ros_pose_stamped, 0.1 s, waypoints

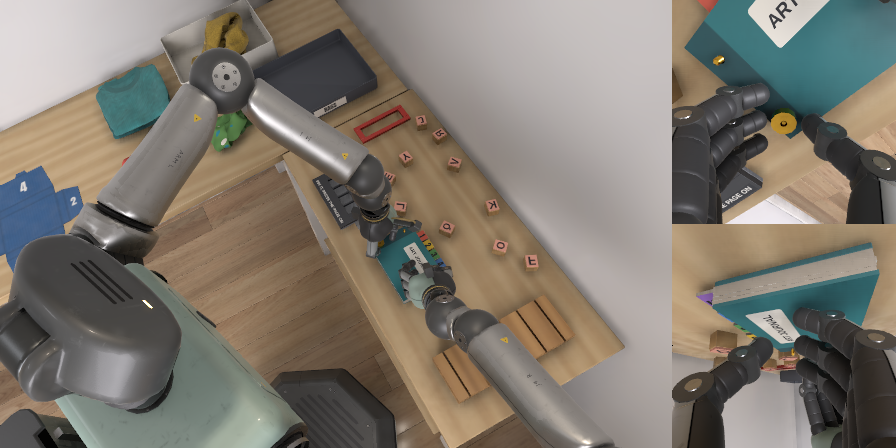R 506 -38 855, 39 55 -74, -82 57 -2, 16, tips 0 -18 145, 23 16 147, 0 16 146, -23 16 147. L 507 88 843, 0 1 -100, -93 -38 0, 27, tips 0 23 145, 23 -20 146, 0 -21 147, -23 -20 147. Base. Camera 191 -289 1892, 24 41 -88, 68 -72 -15
right_pose: {position: {x: 0.5058, y: -0.0375, z: 0.8546}, orientation: {x: -0.437, y: 0.824, z: 0.161, w: 0.322}}
right_gripper: {position: 0.0159}
right_thumb: {thumb_x: 0.0000, thumb_y: -0.0178, thumb_z: 0.1449}
right_index: {index_x: 0.0230, index_y: 0.0159, index_z: 0.1469}
right_middle: {middle_x: 0.0000, middle_y: 0.0157, middle_z: 0.1464}
right_ring: {ring_x: -0.0230, ring_y: 0.0160, ring_z: 0.1467}
left_pose: {position: {x: 0.5073, y: 0.0879, z: 0.8431}, orientation: {x: -0.830, y: 0.557, z: 0.002, w: 0.002}}
left_gripper: {position: 0.0268}
left_thumb: {thumb_x: 0.0000, thumb_y: 0.0231, thumb_z: 0.1450}
left_index: {index_x: 0.0230, index_y: -0.0200, index_z: 0.1463}
left_middle: {middle_x: 0.0000, middle_y: -0.0214, middle_z: 0.1471}
left_ring: {ring_x: -0.0230, ring_y: -0.0197, ring_z: 0.1466}
base: {forward: 0.0000, left: 0.0000, turn_left: 0.000}

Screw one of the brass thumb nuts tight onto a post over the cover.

right_pose: {position: {x: 0.5045, y: -0.0384, z: 0.8465}, orientation: {x: -0.437, y: 0.825, z: 0.160, w: 0.321}}
right_gripper: {position: 0.0165}
right_thumb: {thumb_x: 0.0000, thumb_y: -0.0179, thumb_z: 0.1450}
right_index: {index_x: 0.0230, index_y: 0.0248, index_z: 0.1500}
right_middle: {middle_x: 0.0000, middle_y: 0.0158, middle_z: 0.1463}
right_ring: {ring_x: -0.0230, ring_y: 0.0153, ring_z: 0.1459}
left_pose: {position: {x: 0.5087, y: 0.0877, z: 0.8433}, orientation: {x: -0.960, y: 0.279, z: 0.003, w: 0.002}}
left_thumb: {thumb_x: 0.0000, thumb_y: 0.0229, thumb_z: 0.1449}
left_index: {index_x: 0.0230, index_y: -0.0206, index_z: 0.1464}
left_middle: {middle_x: 0.0000, middle_y: -0.0212, middle_z: 0.1472}
left_ring: {ring_x: -0.0230, ring_y: -0.0213, ring_z: 0.1465}
base: {forward: -0.0008, left: 0.0001, turn_left: 0.000}
